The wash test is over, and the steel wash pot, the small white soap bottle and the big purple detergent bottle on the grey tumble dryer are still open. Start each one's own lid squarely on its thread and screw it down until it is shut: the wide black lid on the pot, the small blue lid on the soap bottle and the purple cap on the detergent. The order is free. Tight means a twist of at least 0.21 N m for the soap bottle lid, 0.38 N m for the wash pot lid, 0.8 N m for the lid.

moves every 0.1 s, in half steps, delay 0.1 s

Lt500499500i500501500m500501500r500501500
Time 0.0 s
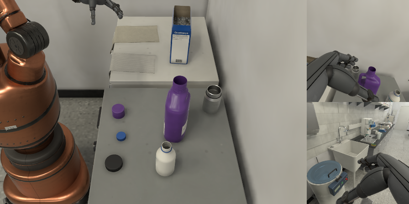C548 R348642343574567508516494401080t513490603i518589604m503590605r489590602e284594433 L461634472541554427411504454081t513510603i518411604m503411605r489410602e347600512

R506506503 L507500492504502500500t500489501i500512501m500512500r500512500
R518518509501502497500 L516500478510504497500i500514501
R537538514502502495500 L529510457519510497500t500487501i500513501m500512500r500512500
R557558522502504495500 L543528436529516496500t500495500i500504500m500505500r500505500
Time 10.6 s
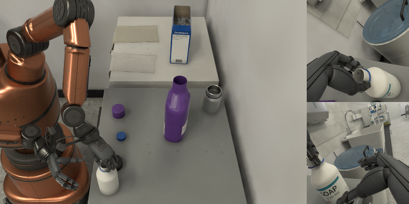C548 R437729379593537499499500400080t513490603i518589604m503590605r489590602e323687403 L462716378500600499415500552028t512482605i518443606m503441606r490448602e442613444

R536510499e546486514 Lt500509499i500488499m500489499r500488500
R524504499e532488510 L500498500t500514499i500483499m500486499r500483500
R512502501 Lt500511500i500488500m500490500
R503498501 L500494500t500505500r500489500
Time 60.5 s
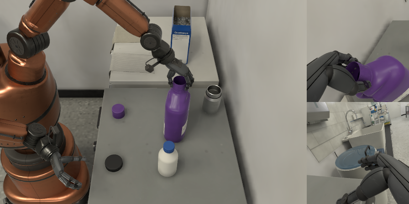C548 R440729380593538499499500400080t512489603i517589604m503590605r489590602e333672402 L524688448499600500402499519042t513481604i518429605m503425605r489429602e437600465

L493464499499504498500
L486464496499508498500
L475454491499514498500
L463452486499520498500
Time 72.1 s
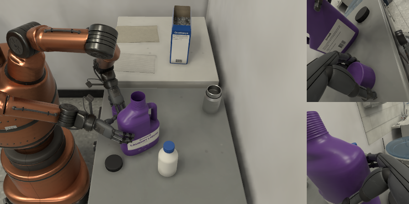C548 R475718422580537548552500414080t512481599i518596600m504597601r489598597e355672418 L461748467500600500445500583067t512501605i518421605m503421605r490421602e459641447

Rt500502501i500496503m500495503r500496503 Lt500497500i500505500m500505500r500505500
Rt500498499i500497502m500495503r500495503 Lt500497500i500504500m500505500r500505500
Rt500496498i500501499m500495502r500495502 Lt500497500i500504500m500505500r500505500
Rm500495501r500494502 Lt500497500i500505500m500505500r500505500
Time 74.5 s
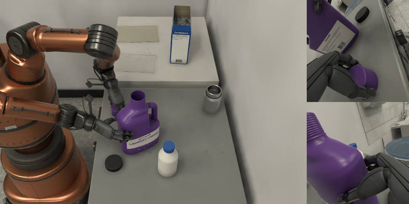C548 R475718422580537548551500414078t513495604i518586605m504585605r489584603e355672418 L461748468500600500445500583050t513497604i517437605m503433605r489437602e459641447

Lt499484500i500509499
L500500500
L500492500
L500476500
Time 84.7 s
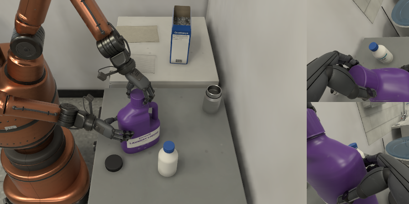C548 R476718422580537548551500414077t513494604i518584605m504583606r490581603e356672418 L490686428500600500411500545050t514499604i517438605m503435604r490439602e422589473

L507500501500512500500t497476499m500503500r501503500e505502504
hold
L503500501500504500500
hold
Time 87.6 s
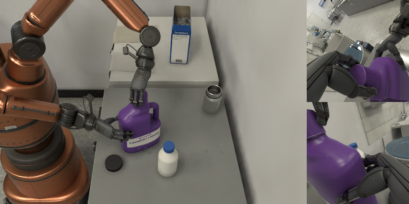C548 R476718422580537548551500414076t513494605i518584604m503583606r489580602e356672418 L487687429500600500532500595049t515497605i518437605m504434605r489439602e442603482

L505502504499548498500t493478498i499513497m500506498r501503500
L504502503500540500500
L505502502500524500500
hold
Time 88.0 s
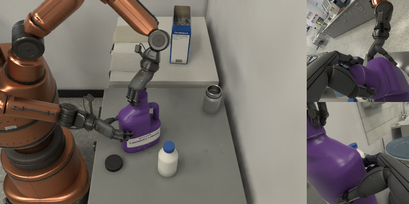C548 R476718422580537548551500414076t513494605i518584604m503583606r489580602e356672418 L487687429500600500563500578049t513497605i518437605m504433605r490437603e448609481

hold
Rt496515502i500489502m501493500r501497500 Lt497481499i499512498r501505499
Rt497529502i499481502m501489500r501496501 Lt498492500i499505499m500503499r500502500
Rt498544498i499473501m501485500r501494501 Lt500501500i500499500m500499500r500499500
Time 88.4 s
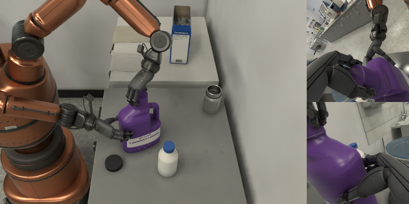C548 R476718422580537548551500414076t513494605i518584605m504583606r490580602e356672418 L487687430500600500566500575050t513497605i518437605m504433605r490437603e448610481

Lt500503500i500497500m500497500r500497500
Ri499473500m500485499 L504500498t499504500i500496500m500496500r500495500
Rt499544498r500495500 L504500498t499512499i500481500m500484500r500482500
Rm500485499 Lt499512498i499476498m500482500r500481500
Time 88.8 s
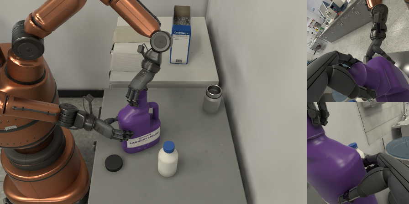C548 R475718422580537548551500414074t511495605i518583605m504582606r490579603e355672418 L488687430500600500566500575057t513501605i519432605m504430605r490433603e448610481

Rt500544498 Lt500508498i499481498r500484499
Lt500501500i499493499r500490499
Li500501500
hold
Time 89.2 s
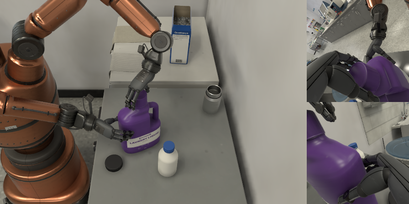C548 R475718422580537548552500414074t511495605i518582605m504582606r490579603e355672418 L488687429500600500566500575081t512510603i518410604m504413605r490414603e449610481

hold
hold
Rt501544498
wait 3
L500498500
Rt502544498
L500488500
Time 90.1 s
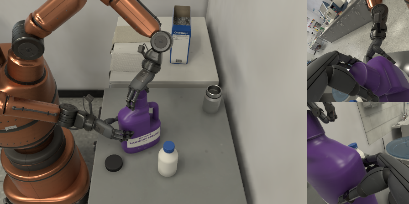C548 R475718422580537548552500414074t511495605i518582605m504582606r490579603e355672418 L488687429500600500566500575081t512509604i518416606m504413605r490412602e449610481

L500474500t500501500i500496499m500499501r500499500
L499458503493490499500t500502499i500495498m500498500r500498500
L499448507484476499500
L499462514472456503500e454454511
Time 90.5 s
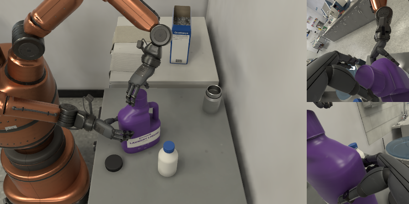C548 R475718422579537548552500414074t512495605i518582605m504582606r490579603e355672418 L488680430501600496562503579081t512510603i518414605m504411605r489411602e446607481

Rt503543498 L499488516464440508500m500499500e451454501
L501504520457430514500e461466496
L502510521455428517500e475480495
L505510522454430524500e490492498
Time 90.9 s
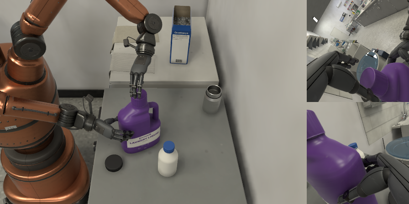C548 R475718422579537548552500414074t512495605i518582605m504582606r490579603e355672418 L488678432502595469521530593081t512511603i518415605m504410605r489410602e437598482

L504510520452434530500e503502505
L503512519451438535500e514510509
L501512520451440540500
L503512519452444546500
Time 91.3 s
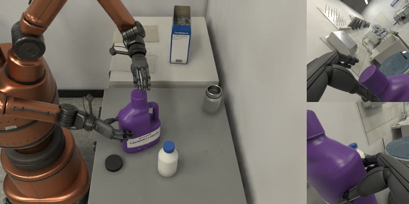C548 R475718422580537548552500414074t512495605i518582605m504582606r490579603e355672418 L488680436505579438467560573081t512511603i518415605m504410605r489410602e436598483

L503512519452448550500
L502514517452454555500e525526509
L500514518451460558500e525526505
L499514516450464560500e524524510
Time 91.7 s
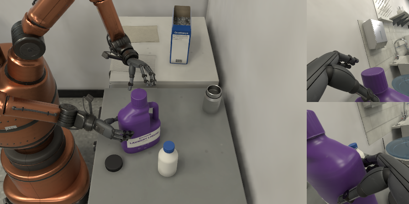C548 R475718422580537548552500414074t512495605i518582605m504582606r490579603e355672418 L489682439507554416424557530081t512511603i518415605m504410605r489410602e441603486

L502512517450470563500e519522515
L501512515453478561500e515520515
Rt504543499m499486500r499495501 L500512513458484556500e511514508
L501510511467488545500e508510498
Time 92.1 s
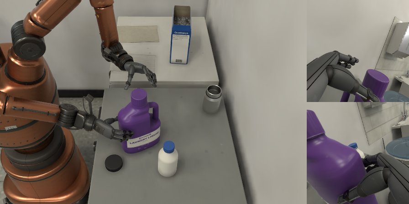C548 R475718422580537548552500414074t512495605i518582605m504582606r490579603e355672418 L489684442508523403402521497081t512511603i518414605m504410605r489410602e446608489

L501506506477494530500e506506494
L501502502488498515500
Rr500496500 L500500500497500506500
hold
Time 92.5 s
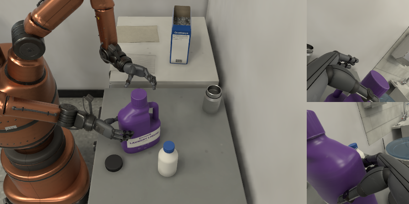C548 R475718422580537548552500414074t512495605i518582605m503581606r489579603e355672418 L489684443509510401400500491081t512511603i518414605m504410605r489410602e447609488

hold
L499500485
L498502467
L499504446
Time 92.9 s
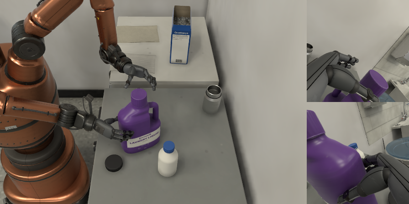C548 R475718422580537548552500414074t512495605i518582605m503582606r489579603e355672418 L489684441509510401400500491081t512511603i518414605m504410605r489410602e447609488

L499506437
L499504442
L500502453
L502500465
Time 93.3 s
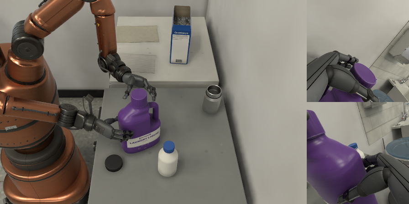C548 R475718422580537548552500414074t512495605i518582605m503582606r489579603e355672418 L489686429509510401400500491081t512511603i518414605m504410605r489410602e449611483

L501500472
L501500484
hold
hold
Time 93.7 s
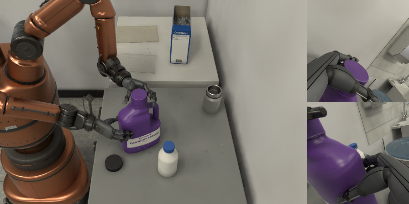C548 R475718422580537548552500414074t512495605i518582605m503582606r489579603e355672418 L490686424509510401400500491081t512511603i518413605m504410605r489410602e450611481

Rt503542499m500485499r500495500 L500500500t500498501i500504500m500505500r500505500
Li500504500
Li500501500m500505500
Li500496499m500505500r500504500
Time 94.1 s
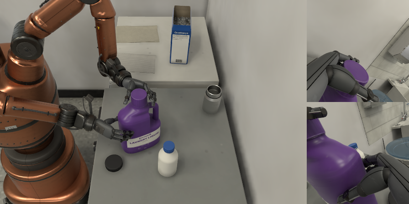C548 R475718422580537548552500414074t512495605i518582605m503581606r489579603e355672418 L490686424509510401400501491081t512509604i517418606m504414605r490415603e450611481

Lm500505500r500504500
Lm500505500r500504500
Lm500505500r500504500
Lm500505500r500504500
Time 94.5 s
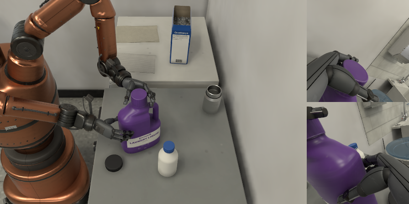C548 R475718422580537548552499414074t512495605i518582605m503581606r489579603e355672418 L490686424509510401400500491080t512509604i517414605m504420605r490419602e450611481

Lm500505500r500504500
Lm500505500r500504500
Lm500505500r500504500
Lm500505500r500504500
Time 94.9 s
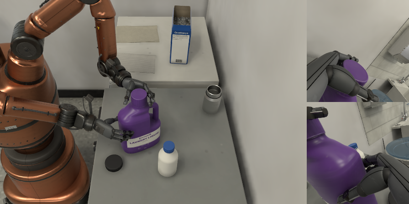C548 R475718422580537548552499414074t512495605i518582605m503581606r489579603e355672418 L490686424509510401400500491077t512509604i517413605m504426605r490424602e450611481

Lm500505500r500504500
Lm500505500r500504500
Lm500505500r500505500
Lm500505500r500505500
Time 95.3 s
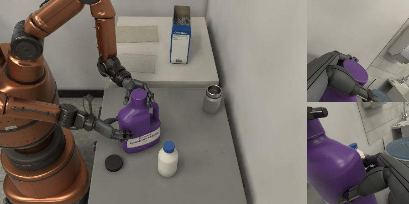C548 R475718422580537548552499414074t512495605i518582605m503581606r489579603e355672418 L490686424509510401400500491074t512509604i517413605m504432605r490428602e450611481

Lm500505500r500505500
Lm500505500r500505500
Lm500505500r500505500
Lm500505500r500505500
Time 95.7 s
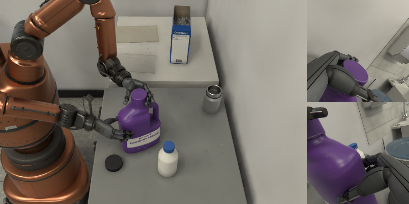C548 R475718422580537548552499414074t512495605i518582605m503581606r489579603e355672418 L490686424509510401400500491071t512509604i517413605m504438605r490434602e450611481

Lm499505500r500505500
Lm499505500r500501500
Lm500505500
Lt500496501m501500500r500495499
Lt500480503i500509502m500504498
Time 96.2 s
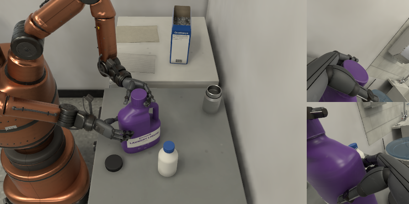C548 R475718422580537548552499414074t512495605i518582605m503581606r489579603e355672418 L490686424509510401400501491069t512509604i517413605m503443606r490437603e450611481

Rt502541499r501494501 Lt501463501i500519503m500508496
Lt502453496i499525503m500512495r500501500
Lt502463495i499520501m501514494r500506500
Rr500496500 Lt502469493i499519500m501518493
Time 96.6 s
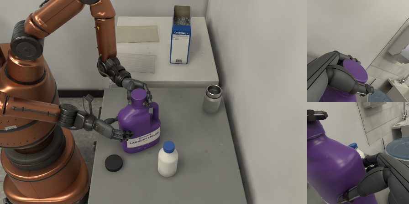C548 R475718422580537548552499414074t512495605i518582605m503581606r489579603e355672418 L489686424509510401400500491044t513490606i517424607m503443605r490433602e450611481

Lt502470493i500520499r500506499
Lm500518492r500503500
Li500513500r500502500
Li500508501
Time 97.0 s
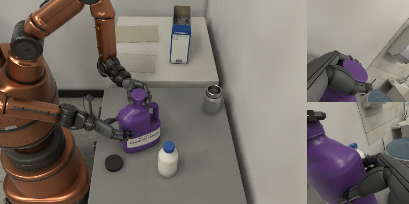C548 R475718422580537548552500414074t512495605i518582605m503581606r489579603e355672418 L490686424509510401400501491035t513486605i517433607m503445605r490437602e450611481

L501500502500504500500
Rr500495501 L500500500500520500500i500511500r500500499
L498498501500536500500
L496498502500548500500
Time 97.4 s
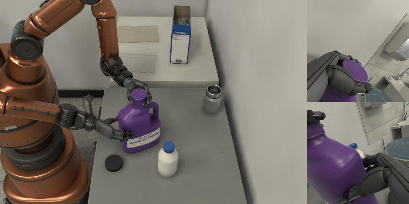C548 R475718422580537548552500414074t512495605i518582605m503581606r489579603e355672418 L489686424500510400400501500037t513487605i517430607m503446605r490437602e450612481

L496498502500554500500t501472495r500503500e510516519
L496498502502552499500r500505500
L496498502502546499500r500503500
Rr501496500 L496498502500542500500r500499500
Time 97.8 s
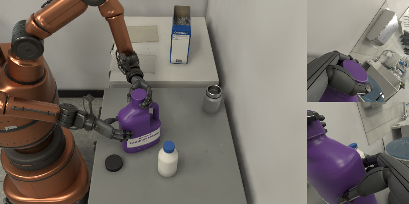C548 R475718422580537547551500414074t512495605i518582605m503581606r489579604e355672418 L487686424465510407407501536037t513487605i517431607m502445605r489438602e452615484

L496498502500540500500
L495498503502540499500
L495498503502538499500t500472495i500510500m502516493r500502500
L496498502500526500500
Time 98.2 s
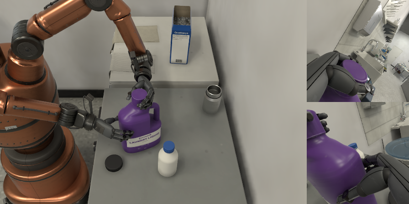C548 R476718422580537547550499414074t513494605i518582605m503581606r490578603e356672418 L486686425442510419419500559037t513486605i517430607m502445605r489436602e455619484

hold
Rt500542499m500489500r500497500 Li500513500r500501500
hold
L494498501501508497500
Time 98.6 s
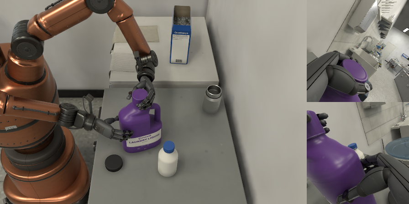C548 R475718422580537547551499414073t513494605i518580605m503579606r490576603e355671418 L486686425437510423423500564036t513486605i517429607m504445605r489437602e456621484

L494498501501522497500
L493498504499536498500
Rt500542499r500497500 L492498502500528500500
hold
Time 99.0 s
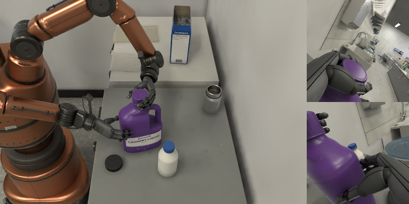C548 R475718422580537547551500414071t513494605i517579605m503577606r490574603e355671418 L485686426427510432432501573036t513485605i517429607m504444605r489436602e458624483

hold
L495500503500508500500
hold
hold
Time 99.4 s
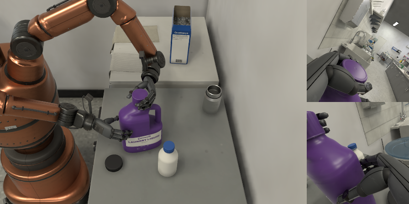C548 R475718422580537547550499414071t513494605i517579605m503577606r490574603e355671418 L485686426427510433433500574036t513485605i517429607m504444605r489436602e458625483

L496498500500492500500
Rt499532502i500483501m500493500r500498500 L496498500500480500500
Rt499510502i500494501m500498500r500499500 L496498500502486499500
Rt501499500i500501500m500501500r500501500
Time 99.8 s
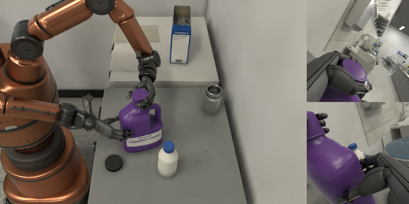C548 R475718422580537547551500414071t512494605i518579606m504577606r490574603e355671418 L485686425434510426425500566036t512485605i517429607m504445605r489436602e457623484

Rt501497499i499503500m500503500r500504500
Rt501496499i499505500m500505500r500506500
Rt500488493i500520492m500520494r500520496
Rt502477485i500523488m500526489r500527490 L496498500499500498500
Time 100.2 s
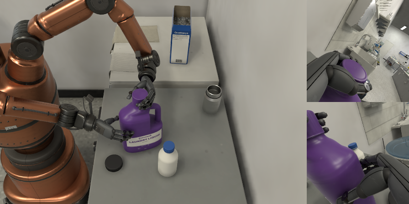C548 R476718422579537548552500414080t513490603i517583606m504581606r490578603e355672418 L486686425434510426425500566036t512485605i517429607m504445605r489436602e456622484

Rt499481487m500521490
Rt499491493i500512491m500513491r500517490
Rm500506495
Rt500499499r500505496
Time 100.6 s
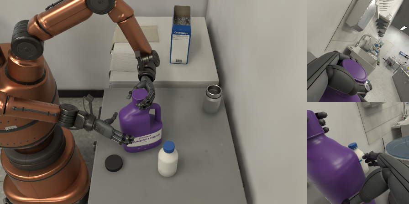C548 R476718422580537548552500414080t513471592i518605593m503606595r490605592e355672418 L485686425434510426425500566036t512485605i517429607m504445605r489437602e456622484

hold
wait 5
R500496500
R497496499
R488496495
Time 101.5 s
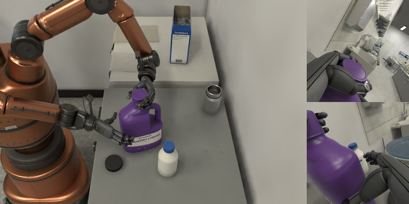C548 R476718422580537548552500414080t513471592i518607591m503608593r490609590e355672418 L485686425434510426425500566036t512485605i517429607m504445605r489437602e456622484

R476494488
R458488477
R445484468
R437482463
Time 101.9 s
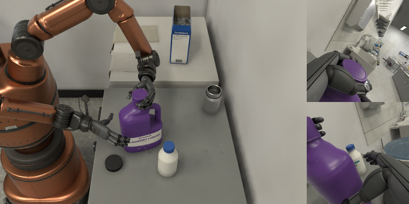C548 R471717419580537548551500414080t513471592i518607591m503608593r490609590e351670414 L485686425434510426425500566036t512485605i517429607m504445605r489437602e456622484

R438482465
R452486473
R469492485
R485496492
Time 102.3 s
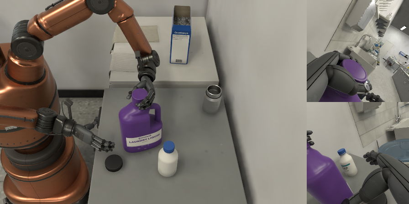C548 R459713412580537548551500414080t513471592i518607591m503608593r490609590e339666405 L485686425434510426425500566036t512485605i517429607m504445605r489437602e456622484

hold
Lt502474495
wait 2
L496494500
L496488500
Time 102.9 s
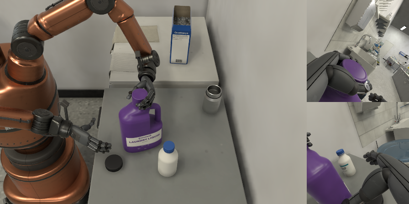C548 R457713411580537548552500414080t513471592i518607591m503608593r490609590e337665404 L485686425434510426425500566036t512485605i517429607m504445605r489437602e456622484

L497482499
L497476499
L497470499
L498470501t505471494i500513500m500512495
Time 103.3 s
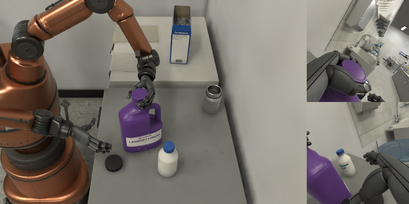C548 R457713411579537548552500414080t513471592i518607591m503608593r490609590e337665404 L485684425434510425425499566036t510486605i517430607m504445605r489436602e456621484

L502468504503498496500
L508470507506494494500
L517478511510488493500
L526486515513480491500
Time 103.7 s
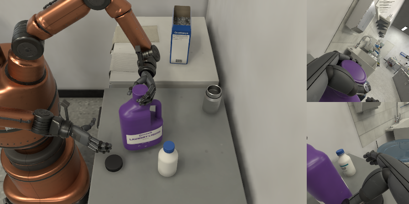C548 R457713411579537548552500414080t513471592i518607591m503608593r490609590e337665404 L486680425436511424424499565036t509485605i517430607m503445605r489436602e453617483

L535488520515474490500
L541490521516470487500
L542490523515468490500
L541490521511468492500
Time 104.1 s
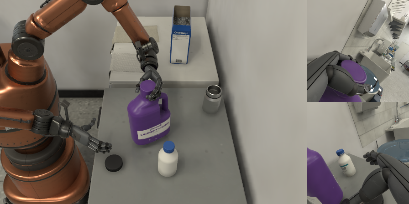C548 R457713411579537548552500414080t513471592i518607591m503608593r490609590e337665404 L495679429451521415413499550036t509485605i517430607m503445605r489436602e450612484

L541492521510466493500
L541492521508464494500
L541490521503466494500
L542492523502466495500
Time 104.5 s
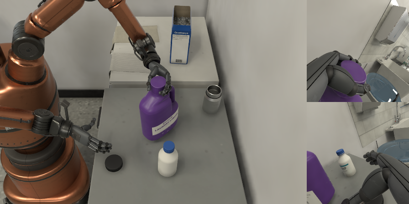C548 R457713411579537548552500414080t513471592i518607591m503608593r490609590e337665404 L505679433475526407403500526036t509485605i517430607m503444606r489436602e448609484

L541494521500466496500
L541492521496466497500
L540492520495466498500e503504505
L539492518492468498500
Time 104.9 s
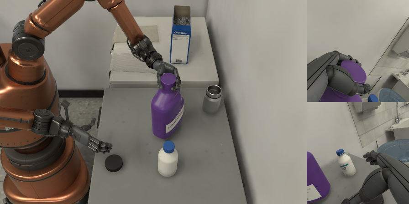C548 R457713411579537548552500414080t513471592i518607591m503608593r490609590e337665404 L516679437500523403400502501036t509485605i517430607m503445606r489436602e448610484

L537496519490470498500
L534498518488474499500
L525504514491480500500
L513510507496488497500
